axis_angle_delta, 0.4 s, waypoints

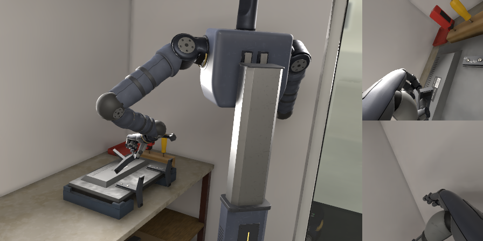R 473 -22 645, 31 87 -40, 93 -20 30, 96, tips 15 -12 123, 21 106 124, 4 106 125, -13 107 122, -28 104 102. L 294 359 182, 13 35 -93, -95 -21 -21, 1, tips 18 -34 107, 19 -55 109, 7 -45 63, -10 -42 56, -22 -42 51. Base. Camera -1270 589 794, 93 -26 -27, -25 -97 7

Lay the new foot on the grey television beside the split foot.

right position: 0.0 0.0 0.0
left position: -1.1 -5.2 2.2; rotation: -0.84 -0.46 0.29 24.8; gripper: 0.0; thumb: 0.2 -1.7 -1.0; index: 0.4 1.7 -1.2; middle: 0.0 0.1 0.1; ring: 0.0 0.0 0.0; little: 0.0 0.0 0.0
base: 0.0 0.0 0.0
